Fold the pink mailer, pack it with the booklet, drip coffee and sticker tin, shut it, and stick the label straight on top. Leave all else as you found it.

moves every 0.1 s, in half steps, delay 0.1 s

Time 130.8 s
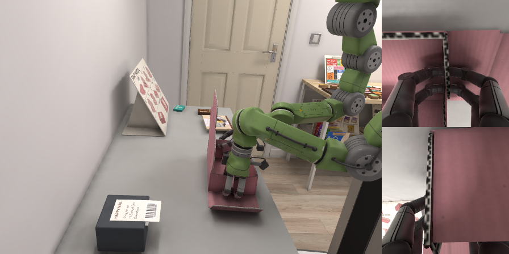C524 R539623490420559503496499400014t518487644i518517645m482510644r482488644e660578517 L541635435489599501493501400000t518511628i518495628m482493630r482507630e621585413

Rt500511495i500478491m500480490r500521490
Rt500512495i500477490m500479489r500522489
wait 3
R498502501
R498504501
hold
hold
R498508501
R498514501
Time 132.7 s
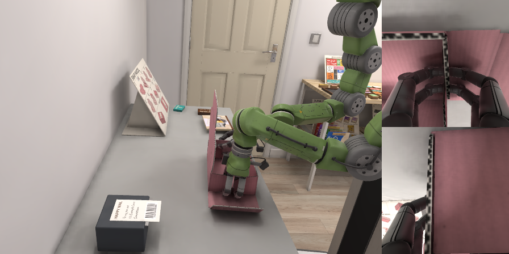C524 R539624490419558503496499400012t518488643i518516644m482510644r482489644e660579517 L541635435489599501493501400000t518511628i518495628m482493630r482507631e620584413

hold
R500532503503500495500t500516492i500472486m500473485r500527485
R500532503506500495500t500517491i500470484m500472483r500529483
R500534503507502496500m500472483
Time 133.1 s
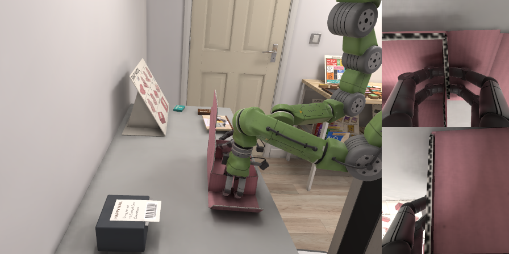C524 R539624490419558504496501400011t518488643i518515644m482509643r482489643e660579517 L541635435489599501493501400000t518511628i518495628m482493630r482508631e620584413

R500534503507502496500i500471485
R500534503506500495500
R500534503505500496500
hold
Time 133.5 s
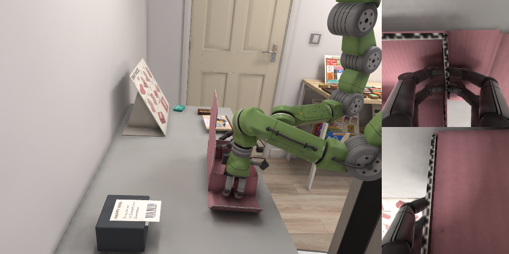C524 R539624491419558506496505400009t518489642i518514643m482509643r482489643e659579517 L541635435489599501493501400000t518511628i518495628m482493630r482507631e620584413

hold
hold
R501538504
R501540504
R501542504
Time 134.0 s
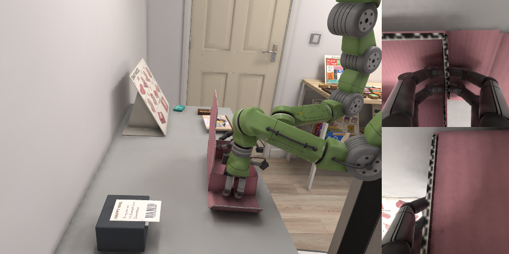C524 R539624491419558507496505400008t518489642i518514643m482508643r482489643e659579517 L541635435489599501493500400000t518511628i518495628m482493630r482508631e620584413

R501546504
hold
hold
hold
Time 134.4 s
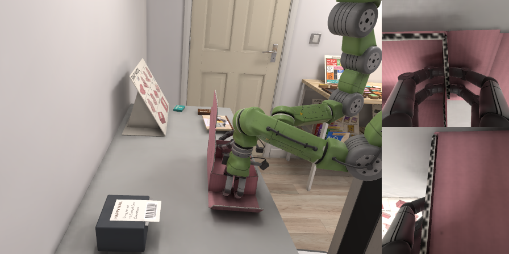C524 R539624490419558507495505400007t517489642i518513643m482508642r482489643e659579517 L541635435489599501493500400000t518511628i518495628m482493630r482508631e620584413

R500548506
R501552507
R501556507
R501558507
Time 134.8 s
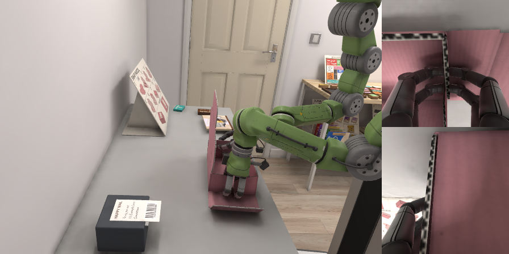C524 R539624490419558507495505400007t517489642i518512643m482508642r482489643e658579517 L542635435489599501493500400000t518511628i518495628m482493630r482508631e620584413

hold
hold
hold
hold
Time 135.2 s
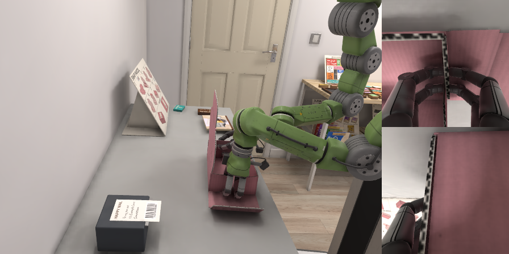C524 R539624490419558507495506400005t517489642i518511642m482508642r482489643e658579517 L542635435489599501493500400000t518511628i518495628m482493630r482508631e620584413

hold
Rt501511495i500482491m500480490r500523489
Rt501508497i500486494m500484493r500519492
R501556507497500497500t501506498i500489495m500487495r500516494
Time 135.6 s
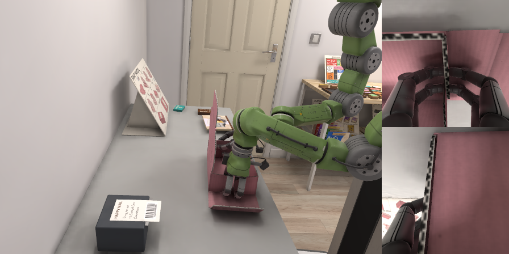C524 R539625490419558507495506400005t517489642i518510642m482507642r482488643e658579517 L542635435489599501493501400000t518511628i518495628m482493630r482508631e620584413

Rt501505499i500492497m500489496r500514495
Rt501504499i500496498m500492497r500513496
Ri500497499m500493498r500512496
Rt501504498i500498499m500494498r500512496
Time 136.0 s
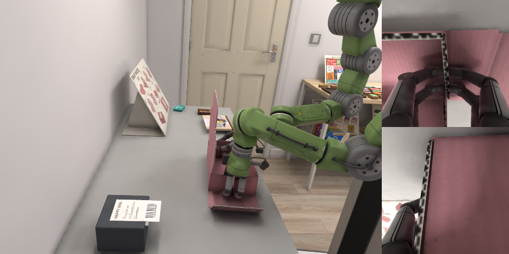C524 R539626490421561507495505400005t518487644i518508642m482506642r482487644e657579516 L542635435489599501493501400000t518511628i518495628m482493630r482508631e620584413

Rt501504499i500499500m500495499r500512496
R501544510r500511497
R501542510499498508500t500504499i500500501
R499542511
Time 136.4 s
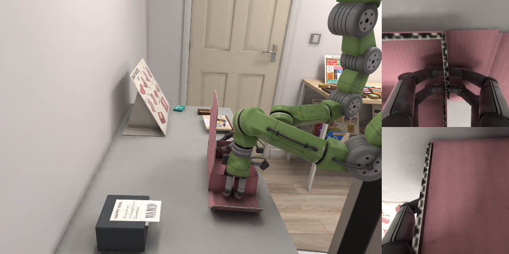C524 R539626490422563507495504400007t518486645i518508642m482506642r482486645e657579516 L542635435489599501493501400000t518511628i518495628m482493630r482508631e620584413

Rm500496499
R499540511t500506498i500497499m500494498r500514495
R499532511498498510500t500507497i500496498m500492497r500515494
R501524510496498511500r500516494
R499518508495498512500i500496498m500492496
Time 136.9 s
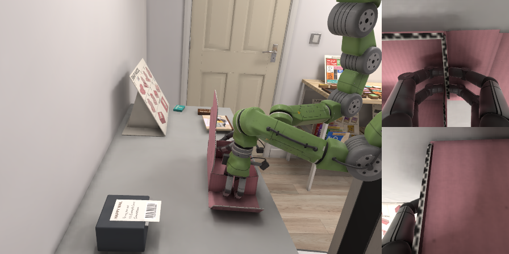C524 R539626490423563506495504400006t518486644i518508642m482506643r482486645e657579516 L542635435489599501493501400000t518511628i518495628m482493630r482508631e621585413

R499514508491498511500
hold
hold
Rm500490495r500513494
